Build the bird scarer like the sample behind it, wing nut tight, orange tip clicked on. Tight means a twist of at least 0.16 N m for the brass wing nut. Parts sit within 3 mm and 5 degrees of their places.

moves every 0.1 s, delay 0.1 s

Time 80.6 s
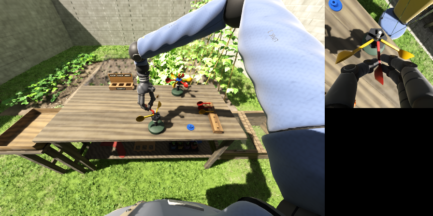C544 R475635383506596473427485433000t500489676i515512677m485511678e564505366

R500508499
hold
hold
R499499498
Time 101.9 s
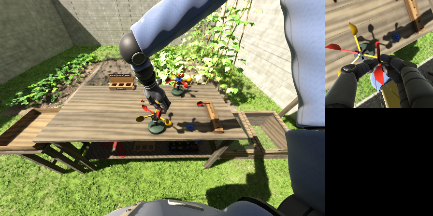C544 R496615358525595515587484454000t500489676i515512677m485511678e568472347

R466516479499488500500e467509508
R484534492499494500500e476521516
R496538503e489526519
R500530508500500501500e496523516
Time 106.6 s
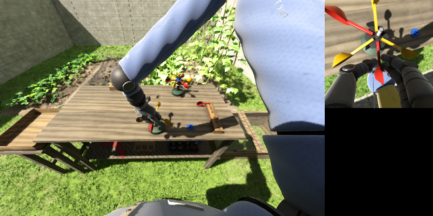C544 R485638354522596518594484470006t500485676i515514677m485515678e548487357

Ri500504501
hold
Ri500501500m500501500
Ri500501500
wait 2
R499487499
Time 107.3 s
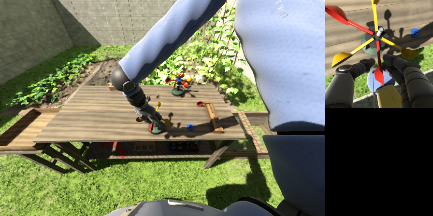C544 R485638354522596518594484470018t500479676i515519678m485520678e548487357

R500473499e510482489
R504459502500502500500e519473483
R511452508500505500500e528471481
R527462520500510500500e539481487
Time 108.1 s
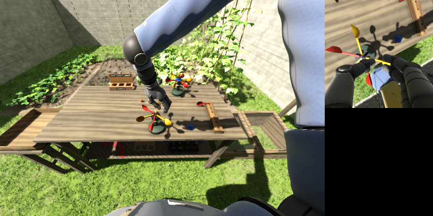C544 R502618367525596513585484450018t500479676i515519678m485520678e571475349

R548517535501518499500e533521508
R549517534501519498500e531521507
R550518534501519498500e530522506
R550518535501518499500e529523506
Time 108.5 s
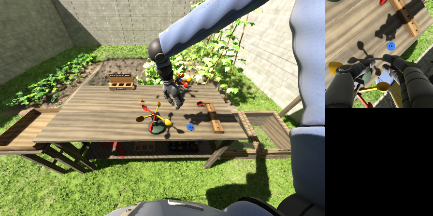C544 R524625382529596504568483428018t500479676i515519678m485520678e587483351

R549518536501518499500e527522505
R549517536501518499500e524523505
R549517536501518499500e522524506
R549517535501518499500e519524506
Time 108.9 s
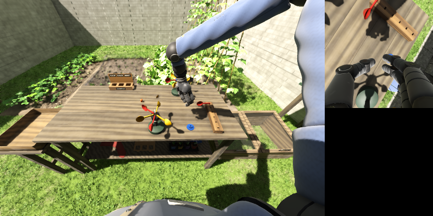C544 R545633398530595496545482412018t500479676i515519678m485520678e599492353

R550518535501519499500e516525507
R550517535501519499500
R550517536501518499500
R550517536500518499500
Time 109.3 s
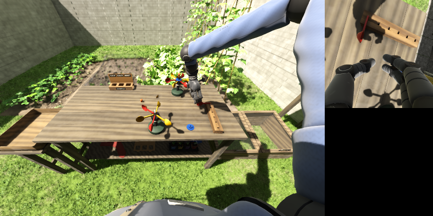C544 R567642413528595487518482403018t500479676i515519678m485520678e607502355

R548517534500518499500
R539519528501514498500
R528520520502510498500e495525511
R513512510501505499500
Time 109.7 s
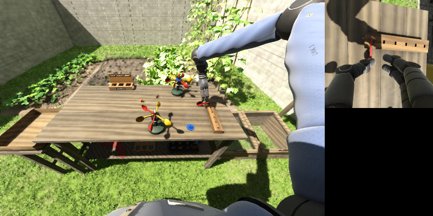C544 R587650428524595479493480402018t500479676i515519678m485520678e610514358

R503502503
hold
hold
R498513499501500500500
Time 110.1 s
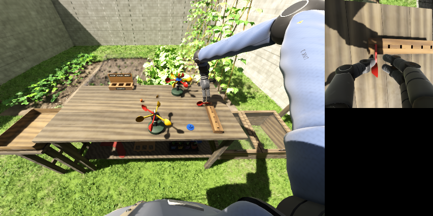C544 R591653431524595479488481403018t500479676i515519678m485520678e609517360

R497527499
R498527499
R499517500
R499507499
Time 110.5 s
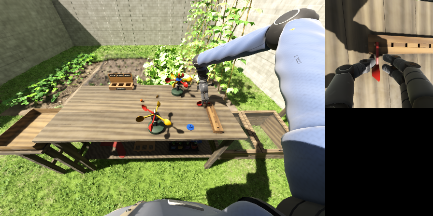C544 R590662431524595479488481402018t500479676i515519678m485520678e609523362

hold
hold
hold
R500499499t500504500i500496500m500495500
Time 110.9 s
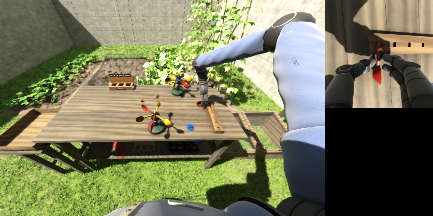C544 R590664431524595479488482402018t500479676i515519678m485520678e609524362

Rt500505500i500495500
R500498499i500495500m500494500
Rt500505500i500495500m500494500
Rt500505500i500495500m500494500
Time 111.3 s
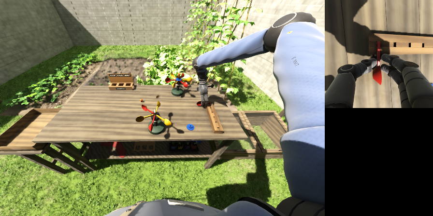C544 R591665431524595479488482402009t500483676i515515678m485515678e609524362

Rt500505500i500495500m500494500
Rt500499500i500495500m500499500
Rt500505498i500496498m500495498
Rt500510495i500493496m500492496
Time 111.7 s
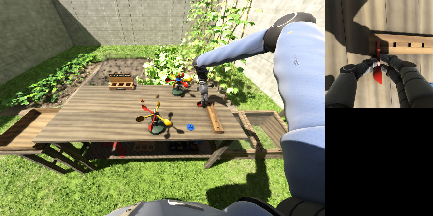C544 R591664431524595479488482402003t500486677i515512679m485511679e609524362

Rt500515493i500491495m500489495
hold
hold
R499488499
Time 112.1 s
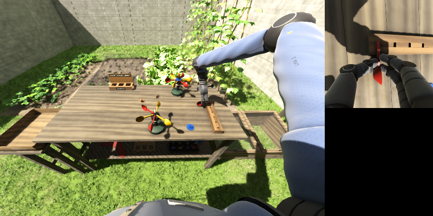C544 R591664431524595479488482402001t500487676i515511678m485510678e609524362

R499478499
R498471499
R495470496500503499500e495486498
R481472487500518500500e499492498
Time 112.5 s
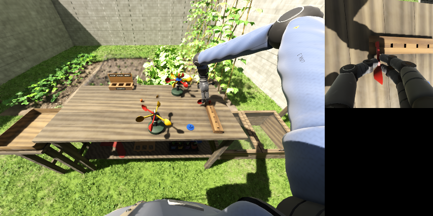C544 R591657431523595480488482402000t500487676i515510677m485510678e610520360

R465476478500534500500e506502498
R459482473500541500500e513509497
R459485473500542500500e518511495
R460486473499541501500e522513493
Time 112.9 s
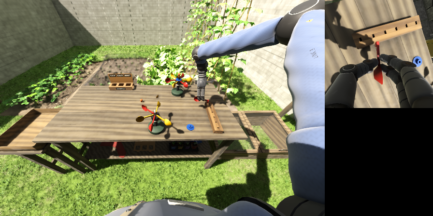C544 R579647423514595473450483415000t500487676i515510677m485510678e614517358

R460486473499540501500e526514491
R461486474500539501500e529515489
R462487475500537501500e530517488
R463487475499536501500e530518487
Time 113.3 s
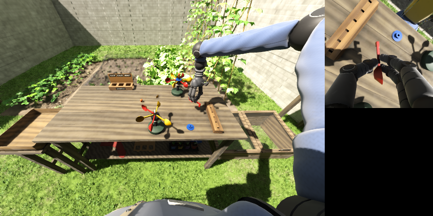C544 R561641412497596471411484457000t500487676i515510677m485510678e625521353

R464488475499536501500e528517487
R464488475500536501500e527516486
R463487476500536501500
R463487475499536501500
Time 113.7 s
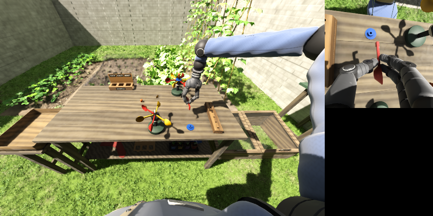C544 R546637402483596477402485508000t500487676i515510677m485510678e637527347

R463487475499536501500
R463487475500536501500e513511492
R463488475500535501500e506507496
R463487476500534501500e501505500
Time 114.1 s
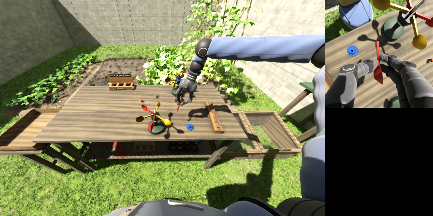C544 R530631392474596489420485557000t500487676i515510677m485510678e643532344

R464488476499534501500e497502503
R465490477499533501500
R467491478500532500500
R471500481500524500500
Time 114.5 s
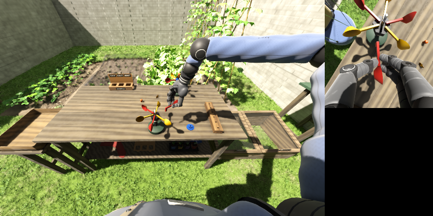C544 R515627383472596503458485589000t500487676i515510677m485510678e641531346

R475511486499513501500
R484513491499505501500
R494506496
hold
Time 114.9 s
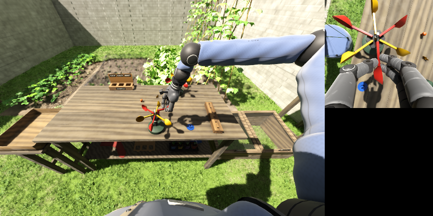C544 R505630377473596509480485597000t500487676i515510677m485510678e634533352

hold
R498501499499498499500
R497504501499497498500
R497507501499498498500
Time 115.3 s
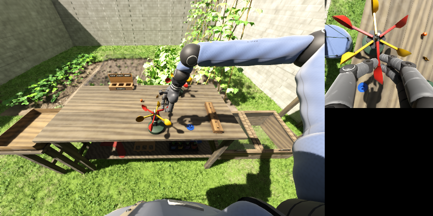C544 R505630377473596508479486597000t500487676i515510677m485510678e633533352

R499506500
R500503498
Re501500499
R499500499
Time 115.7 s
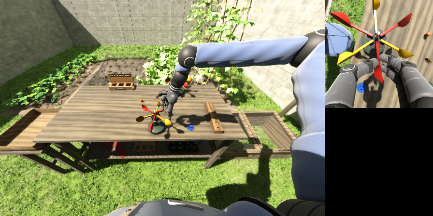C544 R505633377475596507477487597000t500487676i515510677m485510678e632535353

hold
Ri500493498m500489495
R499504499
R499509498
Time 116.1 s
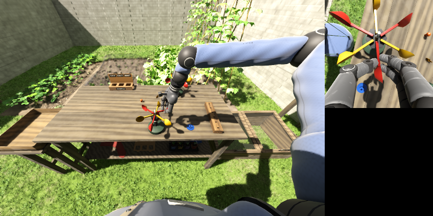C544 R505633377474596507477487597000t500487676i515510677m485510678e632534353

R499511498
R499508499
R498504499
hold
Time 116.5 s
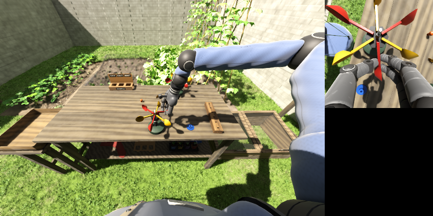C544 R505637377474596507477487597000t500488675i515511677m485510678e631537354

hold
Rt500511496i500491497m500487494
Rt500508497i500493498m500490496
Rt500503499i500498499m500497499
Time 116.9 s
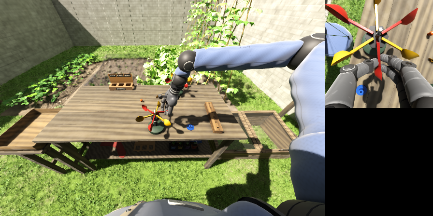C544 R505638377474596507478487597000t500488675i515511677m485511678e631537354

Rt500499500i500501500m500501500
Rt500498500i500502500m500502500
Rt500497500i500503500m500503499
Rt500496500i500504500m500504500
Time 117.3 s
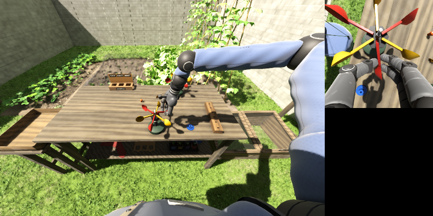C544 R505638377474596507477487597004t500486676i515513678m485513679e631537354

Rt500492500i500507500m500508499
hold
Rt500496501
Rm500501500
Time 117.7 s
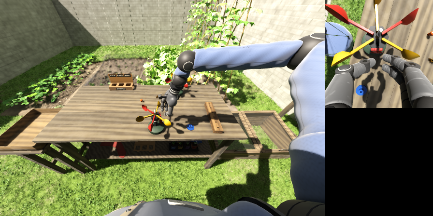C544 R505638377475596507477487597018t500479676i515519678m485520678e631537354

hold
hold
hold
hold
